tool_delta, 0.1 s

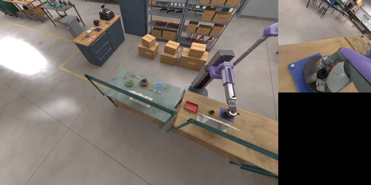R 1245 1485 427, -1 100 -1, 100 1 1, 32, tips 15 24 122, 24 70 123, 6 71 123, -8 31 79, -18 32 71. Base. Camera 1626, -8 88 47, 100 9 0

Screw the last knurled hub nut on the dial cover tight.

R499501499499501449491t500505500i500495500m500494500r500500500l500500500 B500500500
